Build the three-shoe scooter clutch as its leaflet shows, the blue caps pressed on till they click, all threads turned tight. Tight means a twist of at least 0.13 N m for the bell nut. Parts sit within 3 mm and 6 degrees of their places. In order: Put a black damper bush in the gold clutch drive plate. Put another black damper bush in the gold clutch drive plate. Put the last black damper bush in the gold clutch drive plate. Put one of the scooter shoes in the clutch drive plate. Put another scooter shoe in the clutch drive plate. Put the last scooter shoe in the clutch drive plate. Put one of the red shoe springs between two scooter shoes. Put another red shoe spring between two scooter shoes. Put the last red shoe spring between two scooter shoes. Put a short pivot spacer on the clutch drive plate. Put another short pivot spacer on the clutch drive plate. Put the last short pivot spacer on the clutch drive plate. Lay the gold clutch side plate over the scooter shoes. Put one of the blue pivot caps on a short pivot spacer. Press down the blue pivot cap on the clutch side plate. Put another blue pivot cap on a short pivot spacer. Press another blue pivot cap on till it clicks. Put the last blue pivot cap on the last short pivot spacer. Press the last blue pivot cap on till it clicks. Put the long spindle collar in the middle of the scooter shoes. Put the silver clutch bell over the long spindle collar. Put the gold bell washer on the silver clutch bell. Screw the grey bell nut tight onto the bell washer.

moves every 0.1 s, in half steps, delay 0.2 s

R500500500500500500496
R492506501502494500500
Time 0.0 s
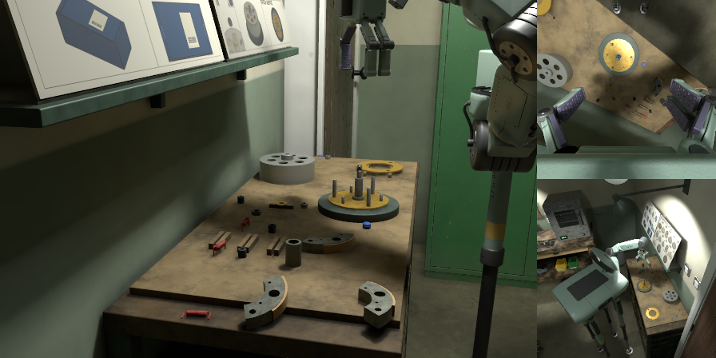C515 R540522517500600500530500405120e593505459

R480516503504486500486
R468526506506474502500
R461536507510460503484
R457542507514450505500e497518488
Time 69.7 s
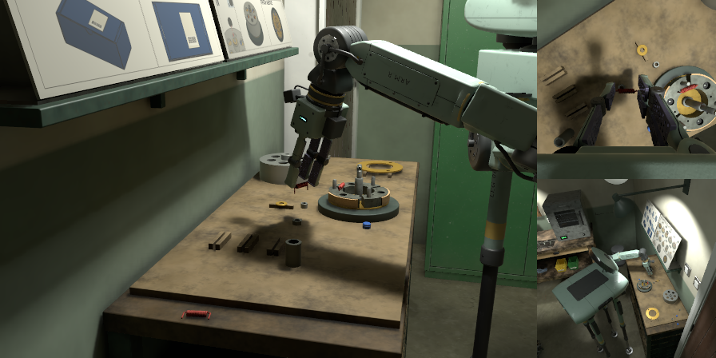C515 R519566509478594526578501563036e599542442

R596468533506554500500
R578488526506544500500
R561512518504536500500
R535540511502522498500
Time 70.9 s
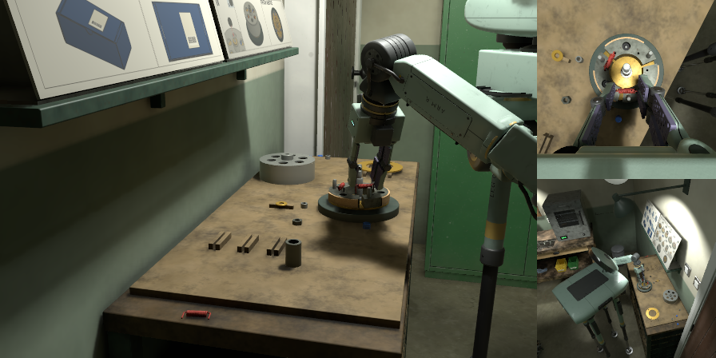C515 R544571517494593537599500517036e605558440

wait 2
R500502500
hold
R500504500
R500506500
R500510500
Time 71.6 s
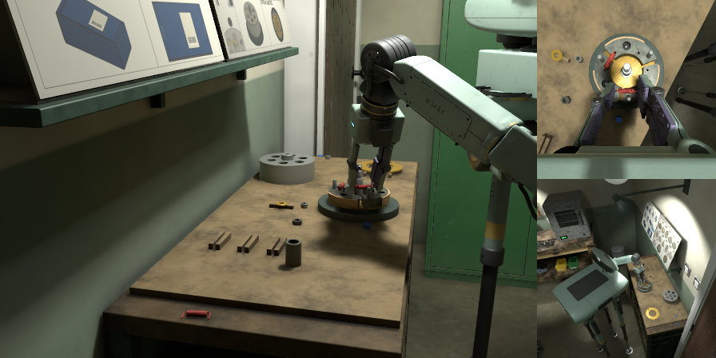C515 R544572517494593537599500517036e605558440

R500510500
R500510500
hold
R502504500
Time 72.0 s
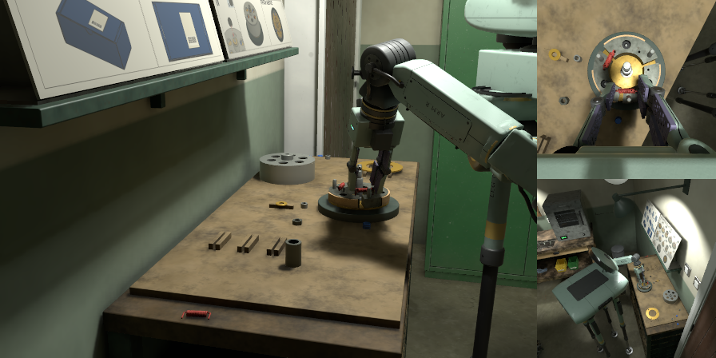C515 R544574517494593537599500517036e605560440

hold
hold
hold
R500500498500500500510
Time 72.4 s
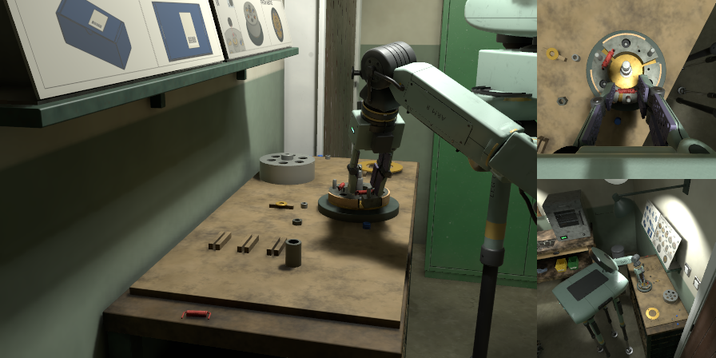C515 R545574517494593537599500517036e606560440

R500500498500500500506
hold
hold
hold
hold
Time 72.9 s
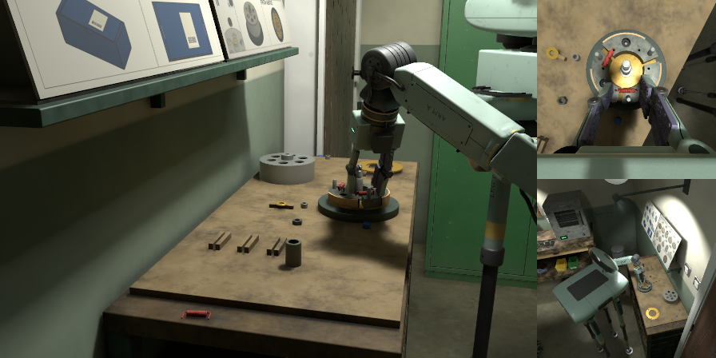C515 R545574517494593537599500517042e606560440

R500478502
R498456500500500500503
R493446489498492498503
R488452477498482494505
R479472460499468488500
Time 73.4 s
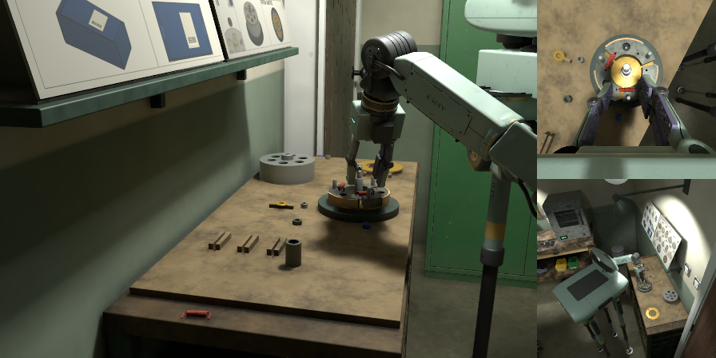C515 R544567516493593536598499519045e605555440

R470492444497454482505
R465508433495446480500
R461516429495442480507
R461516427495440480500
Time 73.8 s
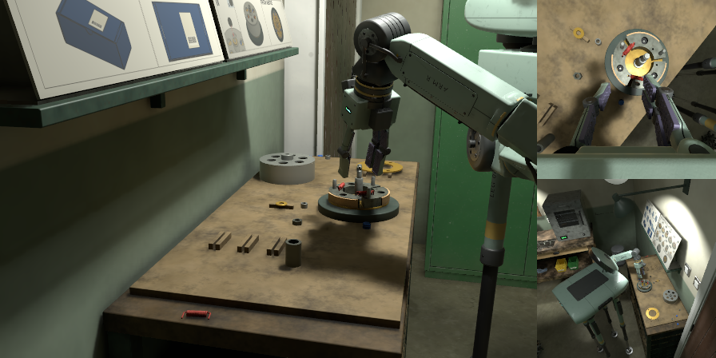C515 R538564506494594533588489547053e608548440

R461516429495440482507
R463516429493440481500
R463516429493442483506
R461514429493442485500
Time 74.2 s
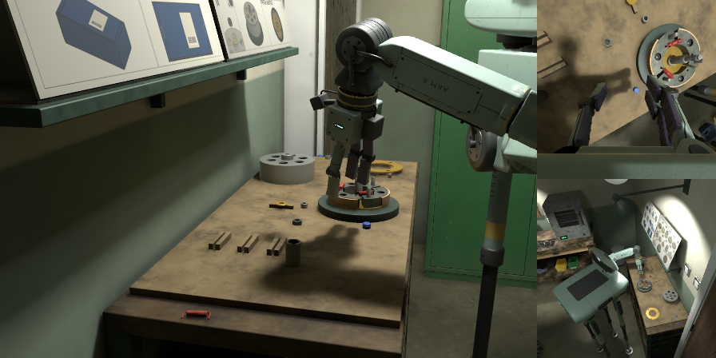C515 R530568491495596527558480579063e610542441

R461516429495440486506
R461516429495440486500
R461516429493438485506
R463514431493440487500
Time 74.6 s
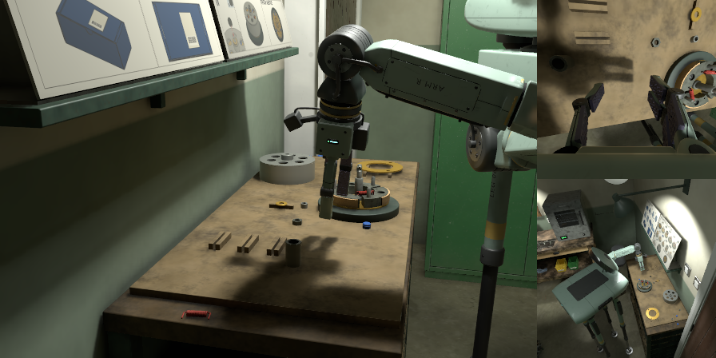C515 R522571476496597522517479596072e609536442

R463514429493440489507
R461516429493440489500
R461516429493440489507
R461516429493440491500
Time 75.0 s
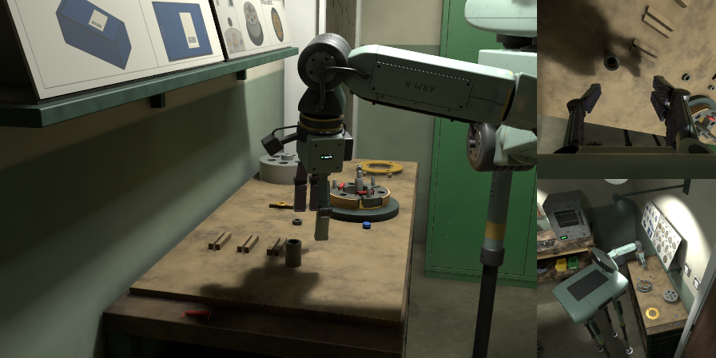C515 R514574461497599516472484595082e605531444

R461514431493440491506
R461514431493438491500
R461516429492438493507
R461516429490440495500
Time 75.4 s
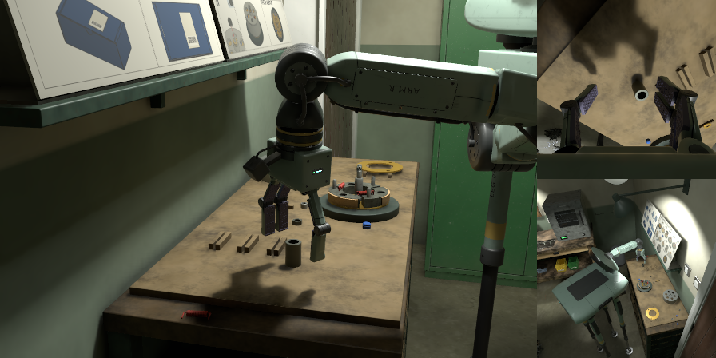C515 R506577446498599511433491574091e597528446

R461516429490440495507
R461516433492440497500
R461518435492442497505
R462524443492448497500
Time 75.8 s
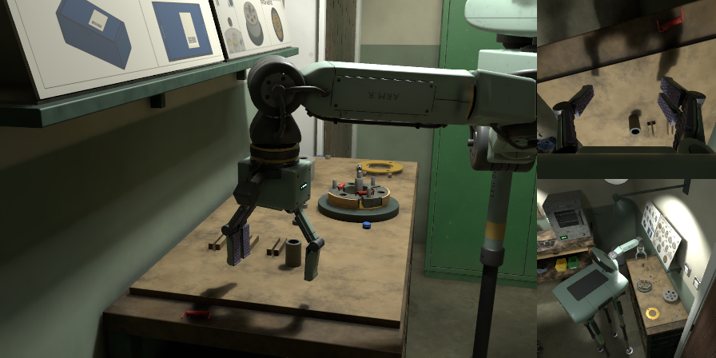C515 R498580432499600505408497538101e587528448

R463530455494458498500
R462532477496474500500
R456530497496488500500
R449522510
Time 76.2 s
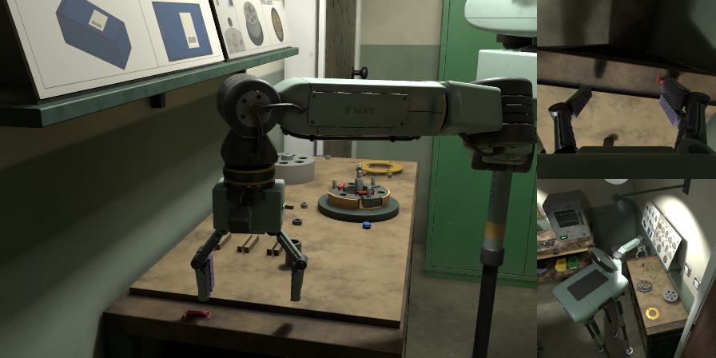C515 R491586422500600501400500508105e576532452

R449510514500500500490
R455502513
R465502510500502502477
R473502508
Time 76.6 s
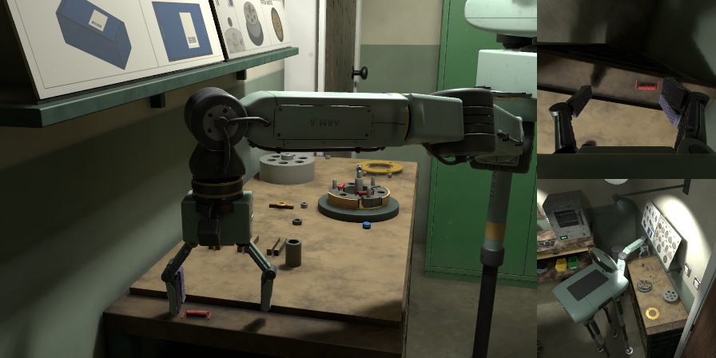C515 R481588424501600501400501507099e564536457

R480500505498500500476
R484500503
R488500503500500500486
R492500503
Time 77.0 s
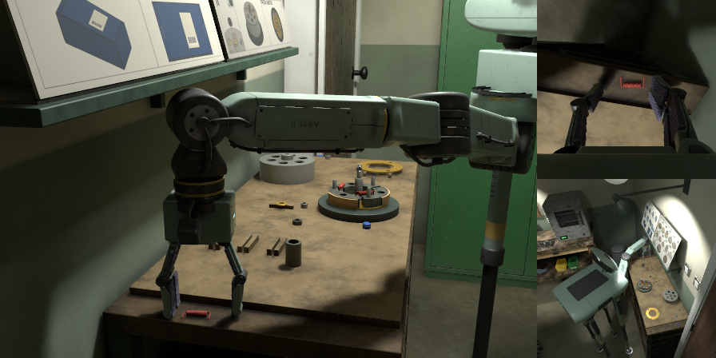C515 R476589425500600500400500507067e559537461

R494500504
hold
hold
hold
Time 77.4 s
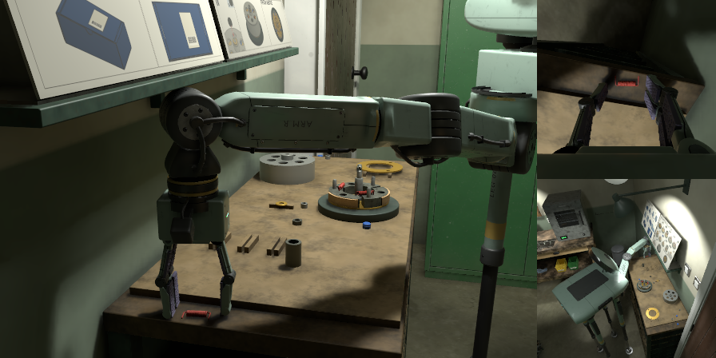C515 R475589426500600500400500507060e557537462

hold
hold
R500502500
R500502500500502500468
R500502500
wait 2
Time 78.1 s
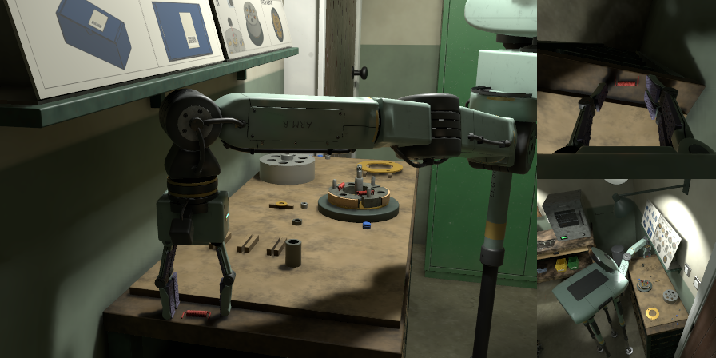C515 R475589426500600500400500508056e557538462

hold
hold
hold
hold
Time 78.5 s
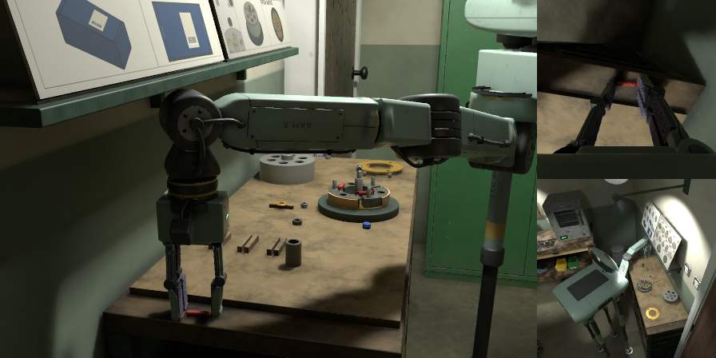C515 R475589426500600500400500508036e557538462

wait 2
R506498498
R516498497
R532496494
R545494491502500502500
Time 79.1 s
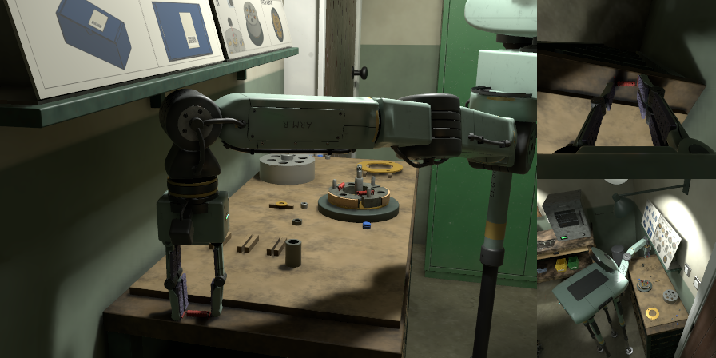C515 R476589426500600500400500508036e559537460

R553488494502500504500
R556482500506500506500
R549472520512502503500
R537464543522504500500
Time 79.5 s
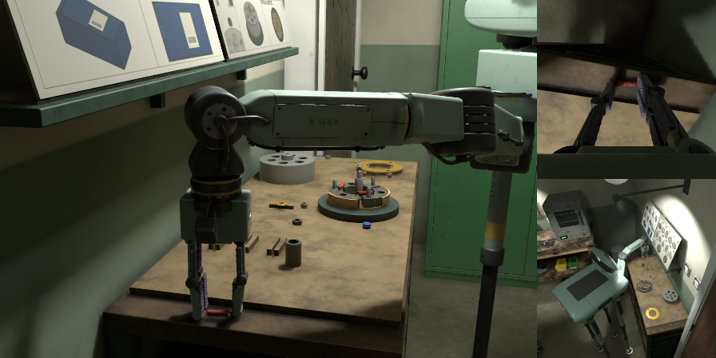C515 R485587425498600500400498508036e574533452

R527466572535508492500
R524470592547512487500
R523472604553514486500
R522474608555514486500
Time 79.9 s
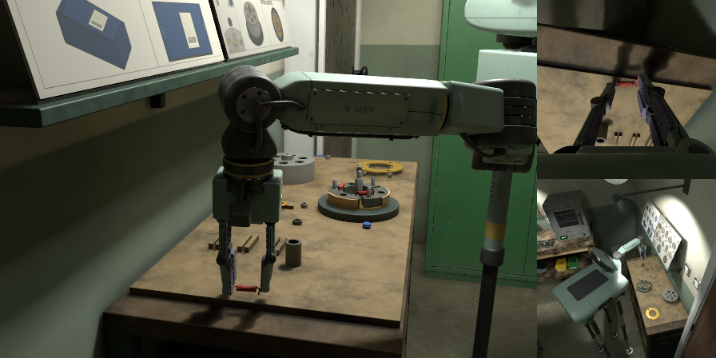C515 R493580435500598518401498511036e578532451

R522476608555512486500
R522480608557512488500
R521490598551512490500
R520500586545510491500
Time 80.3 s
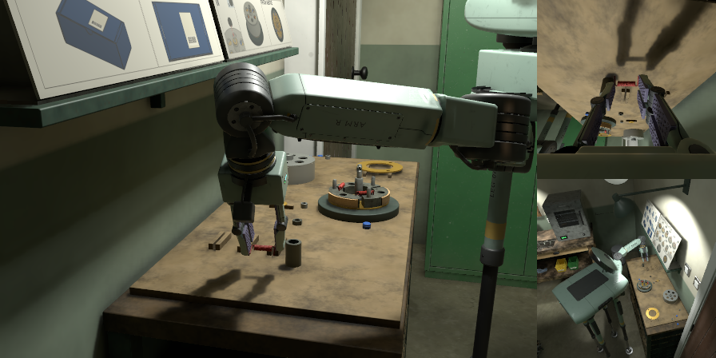C515 R498575457512584552402501520036e576539449

R514522559533506492500
R508540535520502495500
R501542516
R500532506
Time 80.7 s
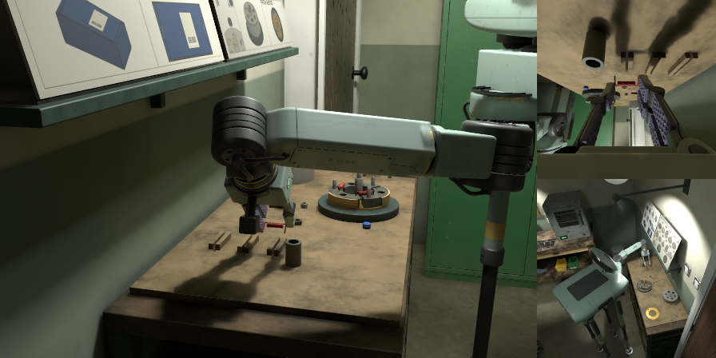C515 R501577472519567572403500526036e577548447

R500518502500502500500
R500510500
hold
hold
